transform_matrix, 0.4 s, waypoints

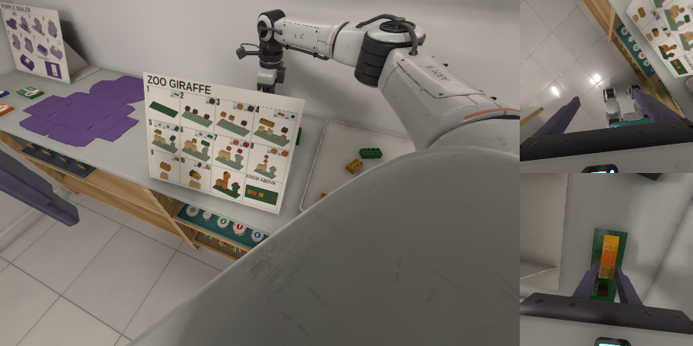R 591 -432 81, 0 0 -100, 62 -78 0, 42. L 346 139 295, 0 0 -100, 0 -100 0, 128. Base. Head -37 52. Camera 130 -46 498, 49 -37 -78, -60 -80 0
right matrix: 0.784 0.621 0.000 0.591 0.621 -0.784 0.004 -0.432 0.002 -0.003 -1.000 0.081; gripper: 0.042
left matrix: 1.000 0.000 -0.001 0.346 0.000 -1.000 -0.001 0.139 -0.001 0.001 -1.000 0.295; gripper: 0.128
base: 0.000 0.000 0.000
head: -0.648 0.902

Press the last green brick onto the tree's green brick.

right matrix: 0.783 0.622 0.001 0.590 0.622 -0.783 0.004 -0.432 0.004 -0.002 -1.000 0.089
left matrix: 1.000 0.000 -0.001 0.346 0.000 -1.000 -0.001 0.138 -0.001 0.001 -1.000 0.295
head: -0.647 0.901
